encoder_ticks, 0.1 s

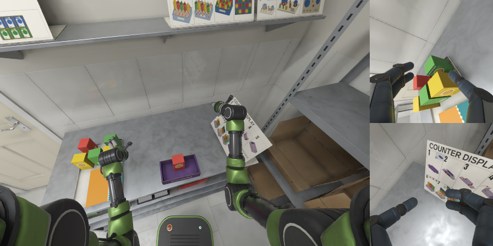R joints 0 17 110 17 -69 116, 694 -235 1154, 57 -31 -76, -59 -80 -12, 48, tips 0 -33 130, 12 32 131, -12 33 131. L joints 21 -9 118 6 -79 24, 534 409 1030, 76 50 -41, -16 -48 -86, 69, tips 0 43 145, 12 -43 147, -12 -42 147. Torso joints 747. Base. Head 0 50. Camera 110 0 1748, 64 0 -77, 0 -100 0
2050,2239,3298,2245,1261,3366,48,0,-33,130,12,32,131,-12,33,131,2284,1940,3387,2117,1146,2323,69,0,43,145,12,-43,147,-12,-42,147,747,0,0,2048,2048,2622

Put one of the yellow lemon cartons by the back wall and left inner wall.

2050,2239,3299,2245,1261,3366,48,0,-34,129,12,32,131,-12,32,131,2329,1995,3351,2164,1153,2585,69,0,43,145,12,-43,147,-12,-43,147,747,0,0,2048,2047,2621
